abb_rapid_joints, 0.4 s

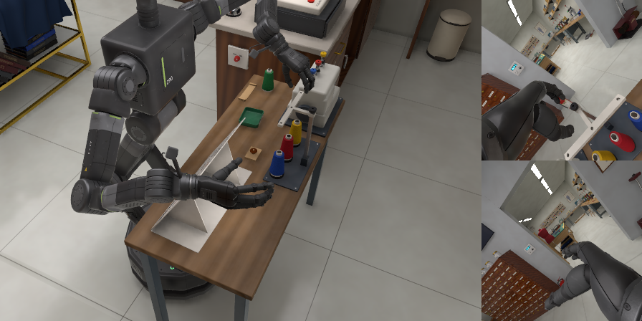R joints 12 48 19 109 -94 45 -121, 502 -352 487, 46 88 -7, 89 -46 6, 96, tips 15 -12 123, 21 106 124, 4 106 125, -13 107 122, -28 104 102. L joints 116 64 -115 135 -135 61 -113, 437 209 363, 29 8 -95, -92 29 -26, 57, tips 15 -11 124, 24 -83 126, 6 -83 126, -10 -40 66, -21 -39 60. Torso joints 386. Base. Camera 748 -1006 1240, -28 64 -71, 91 42 3
T_ROB_R: MoveAbsJ [12.1,48.3,18.8,108.6,-93.8,44.6,-121.3], vmax, fine, tool0;
T_ROB_R: g_MoveTo 96.0;
T_ROB_R: Set_thumb [14.9,-12.0,123.1];
T_ROB_R: Set_index [21.1,105.7,124.2];
T_ROB_R: Set_middle [3.9,106.3,125.3];
T_ROB_R: Set_ring [-12.5,106.7,121.6];
T_ROB_R: Set_little [-28.1,104.4,102.2];
T_ROB_L: MoveAbsJ [115.9,63.7,-115.2,135.1,-135.3,61.2,-112.5], vmax, fine, tool0;
T_ROB_L: g_MoveTo 56.7;
T_ROB_L: Set_thumb [15.2,-11.2,124.4];
T_ROB_L: Set_index [24.1,-83.2,125.8];
T_ROB_L: Set_middle [6.4,-82.7,125.5];
T_ROB_L: Set_ring [-9.7,-39.8,65.9];
T_ROB_L: Set_little [-21.4,-38.7,59.8];
Set_torso [385.9];
Set_base [0.0,0.0,0.0];

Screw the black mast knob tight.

Stop;
